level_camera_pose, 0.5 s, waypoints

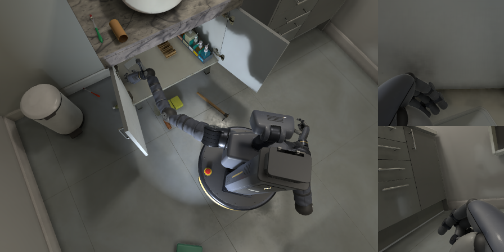R 726 1336 498, -32 45 83, 70 -47 53, 22, tips 14 22 124, 15 73 125, 6 44 74, -10 40 66, -21 39 59. L -404 1336 870, -38 61 69, 82 -12 55, 30, tips 15 -24 124, 20 -69 126, 4 -69 125, -13 -70 122, -27 -72 109. Base. Camera 1621, 1 94 33, 100 -1 0
R681834374468545583570453553022t500500500i500500500m500500500r500500500l500500500 L399834468462561569582488555030t500500500i500500500m500500500r500500500l500500500 B500500500

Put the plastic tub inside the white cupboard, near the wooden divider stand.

R682834374468545583570453553021m500499500 L406820461466562571585488552030r500499500
